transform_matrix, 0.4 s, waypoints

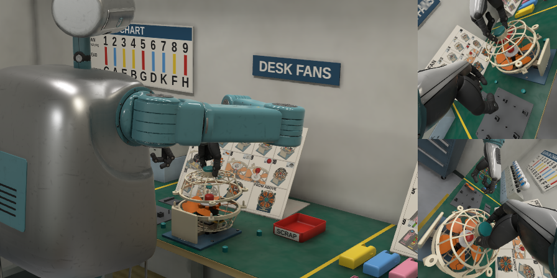R 491 10 988, 0 0 -100, 25 97 0, 22, tips 15 21 124, 15 71 125, 6 45 63. L 440 182 962, 0 0 -100, -87 49 0, 14, tips 17 -26 106, 17 -68 108, 6 -43 74. Base. Camera -754 -1112 1478, 72 65 -23, 67 -74 1
right matrix: -0.969 0.248 0.001 0.491 0.248 0.969 -0.002 0.010 -0.001 -0.002 -1.000 0.988; gripper: 0.022; thumb: 0.015 0.021 0.124; index: 0.015 0.071 0.125; middle: 0.006 0.045 0.063
left matrix: -0.485 -0.874 -0.005 0.440 -0.874 0.485 0.000 0.182 0.002 0.004 -1.000 0.962; gripper: 0.014; thumb: 0.017 -0.026 0.106; index: 0.017 -0.068 0.108; middle: 0.006 -0.043 0.074
base: 0.000 0.000 0.000

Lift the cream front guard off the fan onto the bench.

right matrix: -0.966 0.257 0.000 0.490 0.257 0.966 0.003 0.010 0.001 0.002 -1.000 0.992; gripper: 0.006; thumb: 0.016 0.038 0.120; index: 0.017 0.054 0.121
left matrix: -0.480 -0.877 0.002 0.440 -0.877 0.480 -0.004 0.182 0.003 -0.003 -1.000 0.962; gripper: 0.015; thumb: 0.017 -0.025 0.106; index: 0.017 -0.069 0.108; middle: 0.007 -0.044 0.074
